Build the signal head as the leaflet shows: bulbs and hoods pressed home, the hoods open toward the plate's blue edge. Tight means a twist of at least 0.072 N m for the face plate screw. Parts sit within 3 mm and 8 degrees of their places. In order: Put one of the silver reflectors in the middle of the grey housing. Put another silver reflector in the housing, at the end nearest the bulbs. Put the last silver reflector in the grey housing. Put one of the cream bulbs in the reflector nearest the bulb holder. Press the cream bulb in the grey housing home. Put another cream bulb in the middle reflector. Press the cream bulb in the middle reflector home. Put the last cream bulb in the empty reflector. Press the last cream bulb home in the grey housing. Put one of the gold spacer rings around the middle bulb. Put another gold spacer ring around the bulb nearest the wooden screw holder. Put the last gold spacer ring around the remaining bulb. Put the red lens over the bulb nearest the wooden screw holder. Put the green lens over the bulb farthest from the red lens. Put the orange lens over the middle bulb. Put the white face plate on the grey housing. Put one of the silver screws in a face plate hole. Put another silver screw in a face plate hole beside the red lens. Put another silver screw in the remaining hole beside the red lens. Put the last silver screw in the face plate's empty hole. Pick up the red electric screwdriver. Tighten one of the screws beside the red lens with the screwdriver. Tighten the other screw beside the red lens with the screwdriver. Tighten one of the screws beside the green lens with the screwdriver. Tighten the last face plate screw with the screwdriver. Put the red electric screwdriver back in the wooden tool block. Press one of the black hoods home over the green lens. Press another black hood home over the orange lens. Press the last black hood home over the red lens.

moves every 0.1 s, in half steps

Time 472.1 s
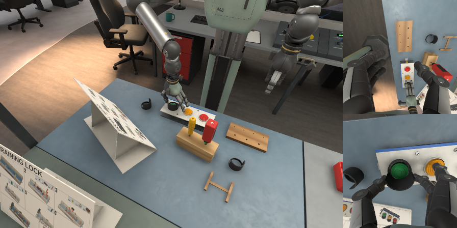C547 R504667428501600500589499455053t500464644i523578645m500534646r477578645e464559478 L605609394500600500444500417065t500542645i523460647m500460647r477459647e674518411

hold
hold
hold
R499510503
R499516503
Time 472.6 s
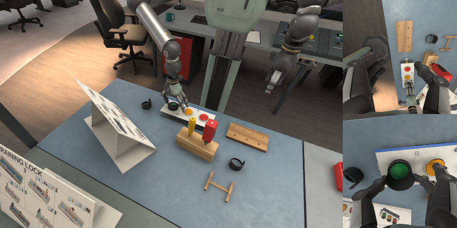C547 R504668427501600500589499455052t500465644i523578645m500534646r477578645e464559478 L605609394500600500444500417065t500542645i523460647m500460647r477459647e674518411

R499520503
R500524504
R500530504
R499532503
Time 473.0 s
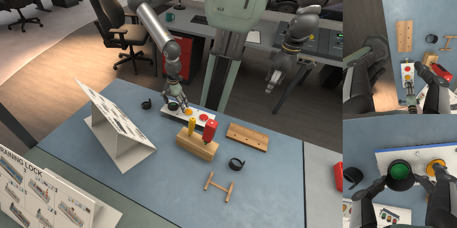C547 R504668427501600500589499455052t500464644i523578645m500534645r477578645e464560477 L606609395500600500444500417065t500542645i523460647m500460647r477459647e674518411

R499536503
R500540504
hold
hold
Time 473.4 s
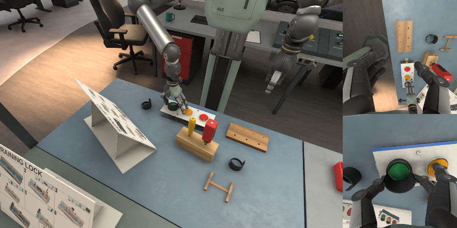C547 R504670427501600500589499455051t500465643i523578645m500533645r477578645e465561477 L605609394500600500444500417065t500542645i523460647m500460647r477459647e674518411

hold
R501518509
R501510509
R501502509
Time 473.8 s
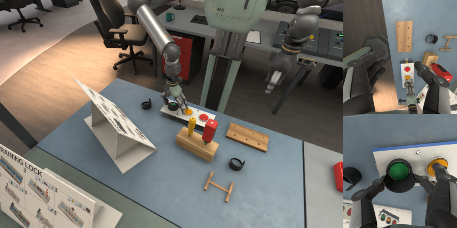C547 R504670427501600500589499455051t500465644i523578645m500533645r477578645e465561477 L605609394500600500444500417065t500542645i523460647m500460647r477459647e674519411

R501496509
R501492509
R503490508
hold
hold
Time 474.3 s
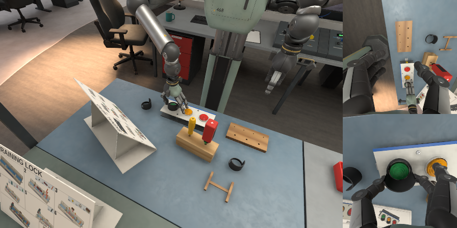C547 R504670427502600500589498455051t500465644i523578645m500533645r477578645e464560478 L605609394500600500444500417065t500542645i523460647m500460647r477459647e675518411

hold
R503496508t500521495m500468490
R503502508t500499500m500499500
Rm500500501
hold
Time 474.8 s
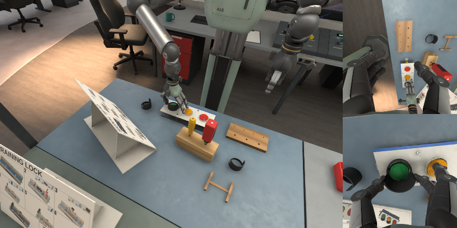C547 R504670427502600500589498455056t500462644i523578645m500536646r477578645e464561478 L605609394500600500444500417065t500542645i523460647m500460647r477459647e675518411

Rt500500499m500499500
R502498506t500499500m500500499
R502486506t500496500i500502499m500504499r500502499
R500472504t500492501i500513493m500507500r500513493
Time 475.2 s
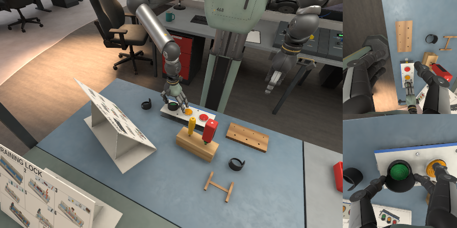C547 R504668428502600500589499455061t500460644i523579645m500538646r477578645e464560478 L605609394500600500444500417065t500542645i523460647m500460647r477459647e674518411

R498454504500498500500t500491501i500516490m500507500r500519489e497470499
R493444504500490500500t500492502i500521486m500498501r500521486
R471452511498472501500t500504501i500511493m500482498r500510493
R451468519500452500500t500494500i500510492m500501500r500508493
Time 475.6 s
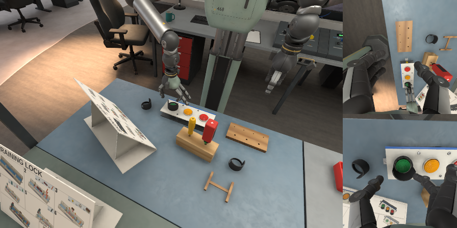C547 R500658429501600500595499470062t500454645i523599632m500533646r477598633e461553481 L606609394500600500444500417065t500542645i523460647m500460647r477459647e674518411

R432484524500432500500t500499500
R422494526498418501500t500501499e476470537
R418502528497410502500t500503500i500504496
R421506529498406501500i500504496
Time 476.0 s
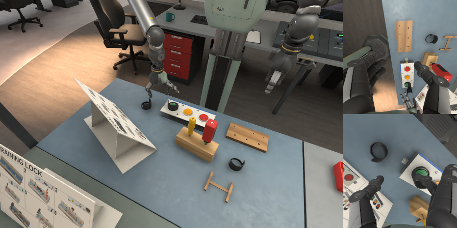C547 R483657435501600500595499532071t500454645i523599632m500543646r477602629e455547490 L605609394500600500444500417065t500542645i523460647m500460647r477459647e674518411

R421512529498408501500
R423516525497412502500
R434526523498426501500e485512529
R448534519498444501500i500504496e492524517
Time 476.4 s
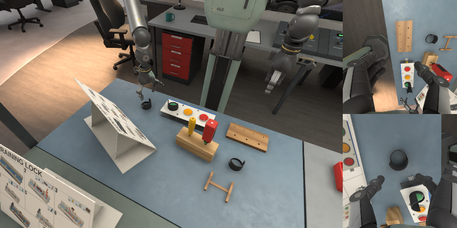C547 R468662440501600500560500580071t500455645i523599633m500543646r477602629e451546498 L605609394500600500444500417065t500542645i523460647m500460647r477459647e674518411

R473540513501466502500e497524499
R493536504500486500500e502528492
R501522502i500504496e502522496
R501506502498498501500
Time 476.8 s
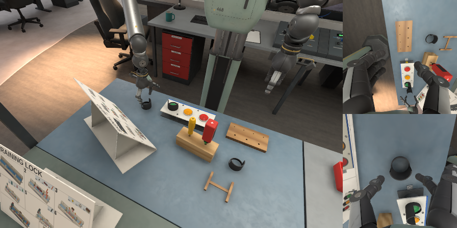C547 R465669441501600500551500586071t500455645i523598633m500543646r477602629e450551499 L605609394500600500444500417065t500542645i523460647m500460647r477459647e674518411

hold
Ri500504496
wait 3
Ri500504496
R503498501
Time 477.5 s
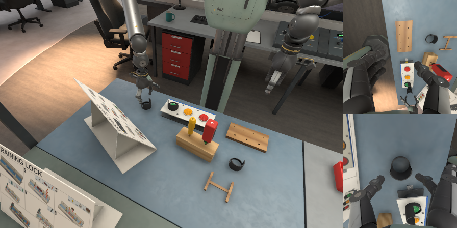C547 R465668441500600500550500586071t500455645i523598633m500543646r477602629e450551499 L605609394500600500444500417065t500542645i523460647m500460647r477459647e674518411

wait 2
Ri500504496
hold
R501502502
R504518502e502524496
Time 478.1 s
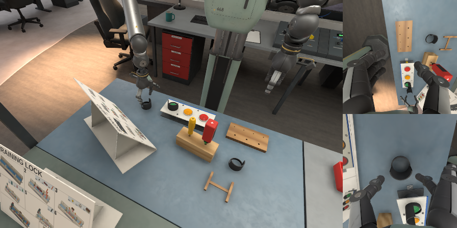C547 R466669441500600499550500586071t500455645i523597634m500543646r477602629e450551499 L605609394500600500444500417065t500542645i523460647m500460647r477459647e674518411

R507536503i500504496e504538495
R505544504500502500500e506540491
R501540502
R502524503
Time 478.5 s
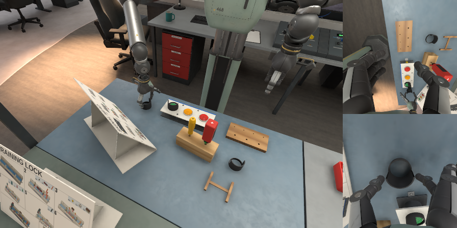C547 R466678441500600500551500586071t500455645i523597634m500543646r477602629e451559498 L605609394500600500444500417065t500542645i523460647m500460647r477459647e674518411

R501506502i500504497
hold
hold
Rt500501500i500504496m500498501
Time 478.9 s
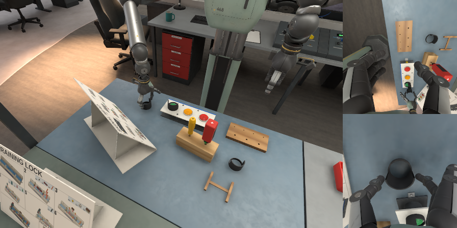C547 R467679441500600500551500586071t500455645i523599632m500543646r477602629e451560498 L605609394500600500444500417065t500542645i523460647m500460647r477459647e674518411

Rt500505500m500495501
hold
Rm500495500
Rt500505500m500495500
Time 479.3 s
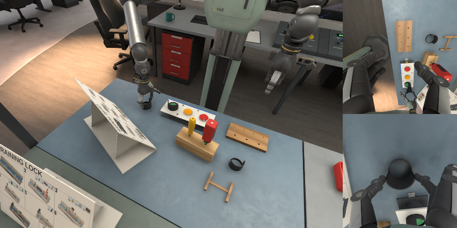C547 R466679441500600500551500586061t500459645i523598633m500538647r477602629e451560498 L605609394500600500444500417065t500542645i523460647m500460647r477459647e674518411

Rt500505500m500495500
Rt500505500m500495500
Rt500506499m500490498r500500501
Rt500522495i500501499m500467490r500497503
Rt500536488i500498501m500449476r500494505
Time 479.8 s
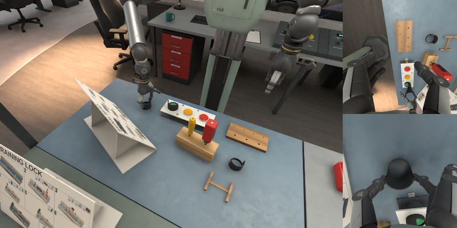C547 R466679441500600500551500586054t500462645i523598633m500534646r477602630e451560498 L605609394500600500444500417065t500542645i523460647m500460647r477459647e674518411

Rt500540484i500496503m500445470r500494505
Rt500542483i500495504m500444469r500494505
Ri500497502r500494505
Rt500540484i500498501m500444468r500493505
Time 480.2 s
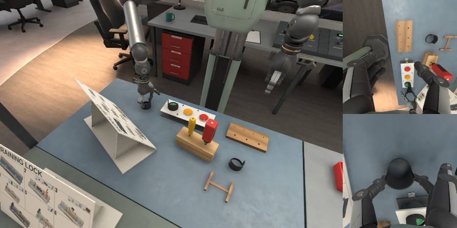C547 R466679441500600500551500586052t500464644i523591639m500534646r477595635e451560498 L605609394500600500444500417065t500542645i523460647m500460647r477459647e674518411

Rr500493505
R501496502i500497502r500493504
R501478502500502500500i500495503r500494504
R506456501500506500500
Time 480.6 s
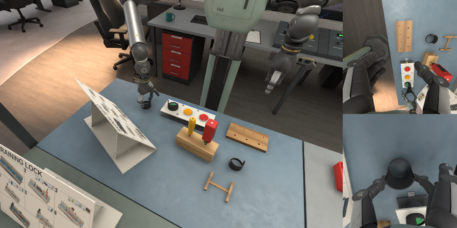C547 R467677441500600500552500586052t500464644i523588641m500534646r477587641e451559498 L605609394500600500444500417065t500542645i523460647m500460647r477459647e674518411

R519434497500522500500r500495502
R540418489500538500500i500497501r500498501
R563414479502554499500
R582420469502566499500i500497501r500497501e518472458
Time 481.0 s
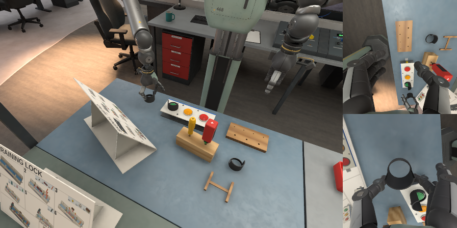C547 R475660438501600499573500568052t500464644i523583643m500534646r477584643e451553498 L605609394500600500444500417065t500542645i523460647m500460647r477459647e674518411

R598438464503574501500i500496502r500497501
R607456460503580501500
R613474461502580499500i500496502r500497501e548500422
R613484461502580499500e559492418
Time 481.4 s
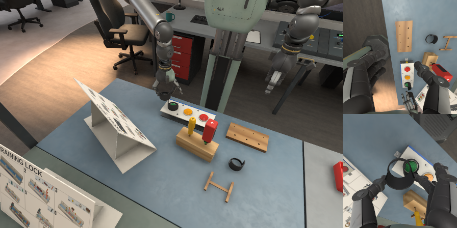C547 R498650429500600500599500517052t500464644i523579645m500534646r477580644e459550484 L605609394500600500444500417065t500542645i523460647m500460647r477459647e674518411

R615496460502576499500e570502416
R608506462499568498500e574502422 Le494498499
R588524470499554498500e563510439
R561536480500538500500
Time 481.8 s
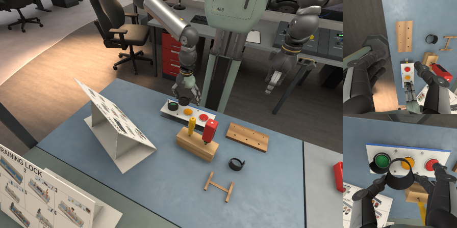C547 R520652420500600500594500467052t500464644i523578645m500534646r477578645e474551468 L606609394500600500444500417065t500542645i523460647m500460647r477459647e674518411

R534540490499524498500
R510536496499510498500
R499520503499504498500
R498506504
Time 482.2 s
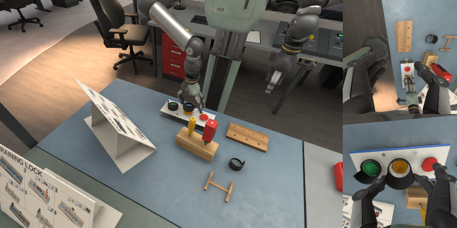C547 R525660418500600500590500456052t500464644i523578645m500534646r477578645e478556464 L605609394500600500444500417065t500542645i523460647m500460647r477459647e674518411

hold
R499498503
hold
hold
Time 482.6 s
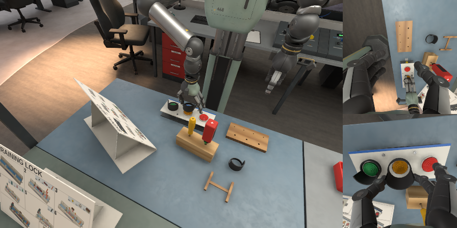C547 R525660418500600500590500456052t500464644i523578645m500534646r477578645e477556465 L606609394500600500444500417065t500542645i523460647m500460647r477459647e674518411

R498498504
hold
R498498504
hold
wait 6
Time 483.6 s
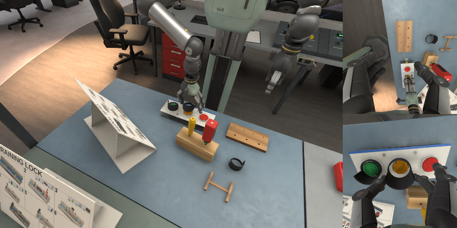C547 R525660418500600500590499456052t500464644i523578645m500534646r477578645e477556465 L605609394500600500444500417065t500542645i523460647m500460647r477459647e674518411

R499506498500502500500
R500514496498504501500
R501520497498504501500
R500518500
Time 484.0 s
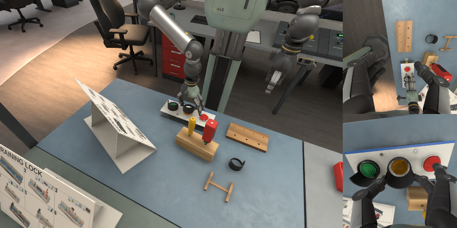C547 R525663417500600499589500454051t500465644i523578645m500533646r477578645e478558464 L605609394500600500444500417065t500542645i523460647m500460647r477459647e674518411

R501516502500502500500
R499512503
R499510503
R499508503
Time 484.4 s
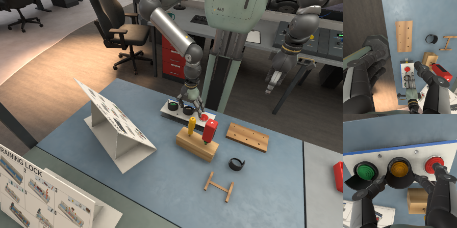C547 R525666417500600499589500454051t500465644i523578645m500533646r477578645e479560464 L605609394500600500444500417065t500542645i523460647m500460647r477459647e674518411

R499508503
R499512503
R499512503
hold
hold
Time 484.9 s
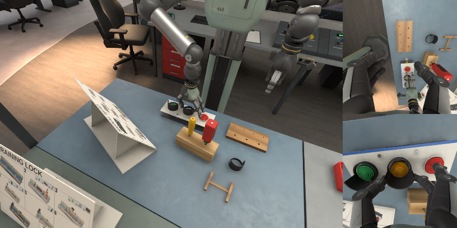C547 R525666417500600499589500454051t500465644i523578645m500533646r477578645e479561464 L606609394500600500444500417065t500542645i523460647m500460647r477459647e674518411

R498484504
R498460504
R499456503
R500468504e499480498
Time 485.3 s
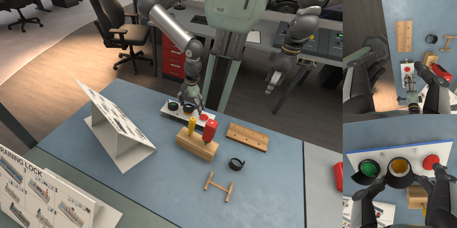C547 R525660417500600499589500454051t500465644i523578645m500533646r477578645e478558464 L605609394500600500444500417065t500542645i523460647m500460647r477459647e674518411

Re500486500
hold
R499504503
R498508501
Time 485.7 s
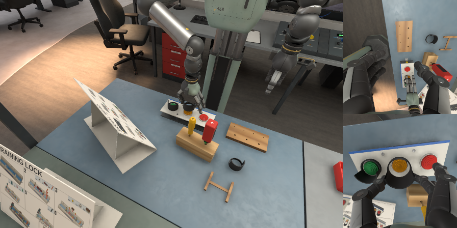C547 R525659417500600499589500454051t500465644i523578645m500533646r477578645e478556464 L605609394500600500444500417065t500542645i523460647m500460647r477459647e674518411

hold
hold
hold
hold
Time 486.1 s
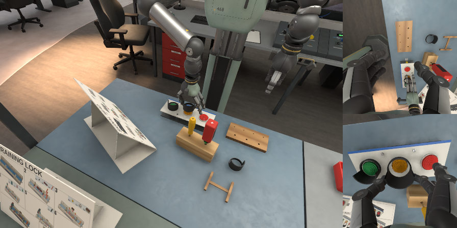C547 R525660417500600499589500454051t500465644i523578645m500533646r477578645e478556464 L605609394500600500444500417065t500542645i523460647m500460647r477459647e674518411

hold
hold
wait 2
R500508500
R499518498
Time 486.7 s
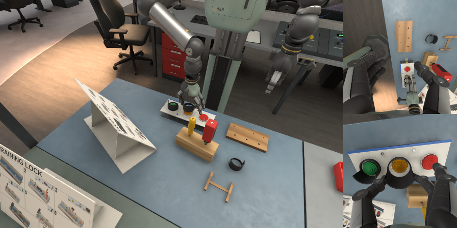C547 R525660417500600499589500454051t500465644i523578645m500533646r477578645e478557464 L605609394500600500444500417065t500542645i523460647m500460647r477459647e674518411

R500520500499498498500
R498518501
R498516504
R499512503
